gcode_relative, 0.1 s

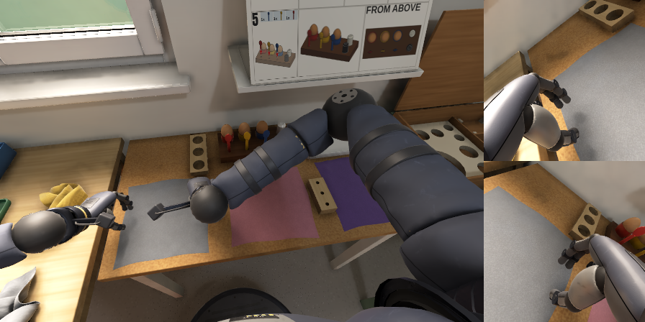R 425 67 42, 1 12 -99, 99 10 2, 42, tips 15 18 125, 24 75 125, 7 75 125, -10 40 66, -21 39 59. L 425 273 38, 1 -13 -99, -99 10 -2, 41, tips 15 -19 124, 24 -75 126, 6 -75 126, -10 -40 67, -22 -39 60. Base. Head -10 52. Camera 124 -13 609, 61 -11 -79, -17 -98 0

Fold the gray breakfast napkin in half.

T1 G91 G1 X-0.1 Y1.1 Z-3.5 A0.0 B0.0 C0.0 S42.2
T2 G91 G1 X0.0 Y-0.7 Z-3.1 A0.0 B0.0 C0.0 S41.1
